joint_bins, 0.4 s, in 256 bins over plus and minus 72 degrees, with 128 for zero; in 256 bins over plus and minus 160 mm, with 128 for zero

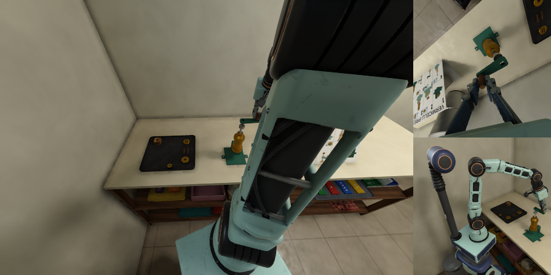R joints 34 4 -8 109 2 48 -4, 396 -319 1122, 26 -21 -94, 63 78 0, 19. Torso joints 359. Base. Head -22 45. Camera -5 104 1498, 66 -27 -71, -38 -93 0

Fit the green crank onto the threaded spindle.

128 129 128 130 128 125 128 14 128 128 128 128 128 128
